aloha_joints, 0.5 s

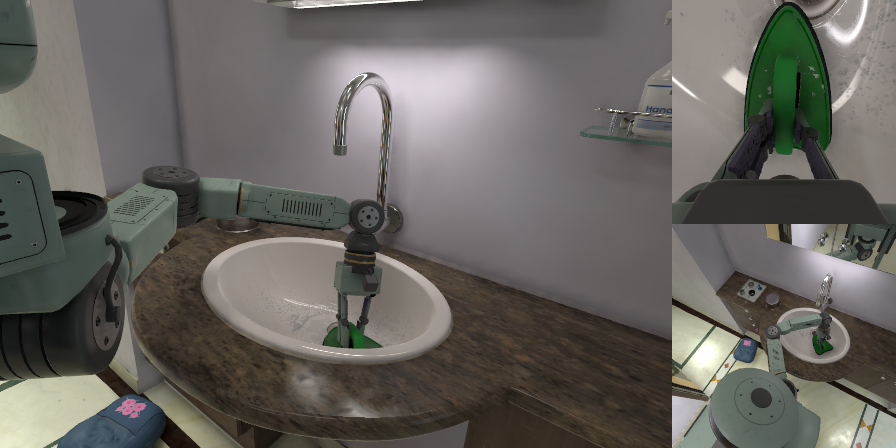R joints -48 92 98 92 72 88 84, 709 -13 756, -27 -13 -95, 79 -60 -14, 20. Torso joints 617. Base. Camera 138 -419 1269, 73 58 -36, 63 -77 4
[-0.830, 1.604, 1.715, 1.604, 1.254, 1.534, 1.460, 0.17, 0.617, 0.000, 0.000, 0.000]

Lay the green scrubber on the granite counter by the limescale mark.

[-0.887, 1.769, 1.621, 1.760, 1.220, 1.500, 1.035, 0.01, 0.617, 0.000, 0.000, 0.000]
